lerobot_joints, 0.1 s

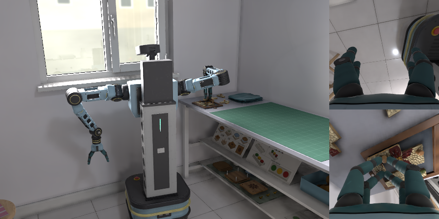R joints 59 119 -55 115 -74 91 14, 286 -513 802, 0 0 -100, -97 24 0, 7, tips 19 -11 131, 19 12 131, -19 6 130, -19 -5 130. L joints 55 104 -134 127 -156 32 -30, 101 394 458, 0 0 -100, 0 -100 0, 112, tips 19 66 131, 19 -66 131, -19 -66 131, -19 66 131. Torso joints 452. Base. Camera -1837 407 1365, 93 -24 -28, -26 -97 -2
{"right_j1.pos": 59.5, "right_j2.pos": 118.8, "right_j3.pos": -55.3, "right_j4.pos": 114.8, "right_j5.pos": -74.1, "right_j6.pos": 90.6, "right_j7.pos": 14.1, "right_grip.pos": 6, "right_thumb_x.pos": 18.6, "right_thumb_y.pos": -10.7, "right_thumb_z.pos": 130.6, "right_index_x.pos": 18.6, "right_index_y.pos": 12.4, "right_index_z.pos": 130.8, "right_middle_x.pos": -18.6, "right_middle_y.pos": 6.4, "right_middle_z.pos": 130.1, "right_ring_x.pos": -18.6, "right_ring_y.pos": -5.2, "right_ring_z.pos": 130.4, "left_j1.pos": 55.2, "left_j2.pos": 103.8, "left_j3.pos": -133.7, "left_j4.pos": 127.4, "left_j5.pos": -156.2, "left_j6.pos": 31.6, "left_j7.pos": -30.3, "left_grip.pos": 100, "left_thumb_x.pos": 18.6, "left_thumb_y.pos": 66.1, "left_thumb_z.pos": 131.1, "left_index_x.pos": 18.6, "left_index_y.pos": -66.1, "left_index_z.pos": 131.0, "left_middle_x.pos": -18.6, "left_middle_y.pos": -66.1, "left_middle_z.pos": 131.0, "left_ring_x.pos": -18.6, "left_ring_y.pos": 66.1, "left_ring_z.pos": 131.0, "t1.pos": 452.5, "forward.pos": 0.0, "left.pos": 0.0, "turn_left.pos": 0.0}

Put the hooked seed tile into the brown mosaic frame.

{"right_j1.pos": 59.5, "right_j2.pos": 119.1, "right_j3.pos": -55.7, "right_j4.pos": 115.1, "right_j5.pos": -74.1, "right_j6.pos": 90.2, "right_j7.pos": 14.1, "right_grip.pos": 0, "right_thumb_x.pos": 18.6, "right_thumb_y.pos": -3.6, "right_thumb_z.pos": 127.6, "right_index_x.pos": 18.6, "right_index_y.pos": 0.7, "right_index_z.pos": 126.0, "right_middle_x.pos": -18.6, "right_middle_y.pos": -2.9, "right_middle_z.pos": 125.6, "right_ring_x.pos": -18.6, "right_ring_y.pos": 4.2, "right_ring_z.pos": 125.9, "left_j1.pos": 55.2, "left_j2.pos": 103.8, "left_j3.pos": -133.7, "left_j4.pos": 127.4, "left_j5.pos": -156.2, "left_j6.pos": 31.6, "left_j7.pos": -30.3, "left_grip.pos": 100, "left_thumb_x.pos": 18.6, "left_thumb_y.pos": 66.1, "left_thumb_z.pos": 131.0, "left_index_x.pos": 18.6, "left_index_y.pos": -66.1, "left_index_z.pos": 131.0, "left_middle_x.pos": -18.6, "left_middle_y.pos": -66.1, "left_middle_z.pos": 131.0, "left_ring_x.pos": -18.6, "left_ring_y.pos": 66.1, "left_ring_z.pos": 131.0, "t1.pos": 452.5, "forward.pos": 0.0, "left.pos": 0.0, "turn_left.pos": 0.0}
